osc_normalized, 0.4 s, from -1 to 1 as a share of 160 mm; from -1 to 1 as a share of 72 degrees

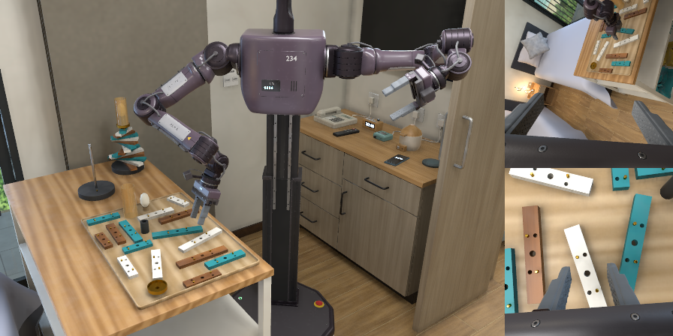R 343 -264 99, 25 -30 -92, -77 -63 0, 44. L 388 334 536, 20 -84 -50, -55 33 -77, 110. Base. Camera 1786 101 951, -91 -11 -41, -12 99 0

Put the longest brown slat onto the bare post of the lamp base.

[0.333, 0.386, -0.181, -0.018, -0.015, 0.000, 0.20, -0.001, 0.004, 0.000, 0.000, 0.000, 0.000, -1.00, 0.000, 0.000, 0.000]
